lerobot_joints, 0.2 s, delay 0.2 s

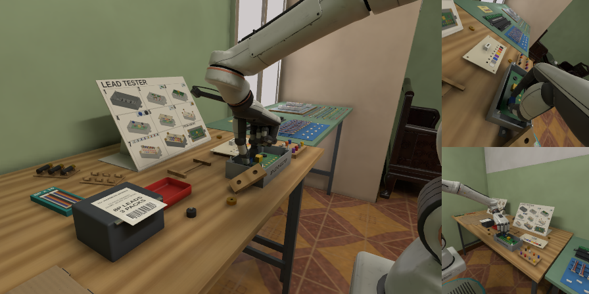R joints 5 3 114 -68 85 85, 500 -190 55, -2 -7 -100, -13 -99 7, 6, tips 18 45 176, 24 80 177, 9 64 89, -14 61 80, -31 59 72. Torso joints 320. Base. Camera 206 471 317, 49 -82 -31, -85 -52 2
{"j1.pos": 5.0, "j2.pos": 3.4, "j3.pos": 114.0, "j4.pos": -68.2, "j5.pos": 85.2, "j6.pos": 85.3, "grip.pos": 4, "thumb_x.pos": 18.5, "thumb_y.pos": 44.7, "thumb_z.pos": 175.8, "index_x.pos": 24.0, "index_y.pos": 79.6, "index_z.pos": 177.3, "middle_x.pos": 9.5, "middle_y.pos": 63.8, "middle_z.pos": 89.4, "ring_x.pos": -14.1, "ring_y.pos": 60.7, "ring_z.pos": 79.9, "little_x.pos": -31.4, "little_y.pos": 59.3, "little_z.pos": 72.4, "t1.pos": 319.6, "forward.pos": 0.0, "left.pos": 0.0, "turn_left.pos": 0.0}

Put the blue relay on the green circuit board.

{"j1.pos": 4.9, "j2.pos": 3.9, "j3.pos": 114.6, "j4.pos": -68.1, "j5.pos": 84.3, "j6.pos": 86.4, "grip.pos": 0, "thumb_x.pos": 26.4, "thumb_y.pos": 86.3, "thumb_z.pos": 158.8, "index_x.pos": 31.0, "index_y.pos": 40.1, "index_z.pos": 156.8, "middle_x.pos": 9.5, "middle_y.pos": 63.8, "middle_z.pos": 89.2, "ring_x.pos": -14.3, "ring_y.pos": 60.9, "ring_z.pos": 79.8, "little_x.pos": -30.9, "little_y.pos": 59.3, "little_z.pos": 72.3, "t1.pos": 319.2, "forward.pos": 0.1, "left.pos": 0.0, "turn_left.pos": 0.0}
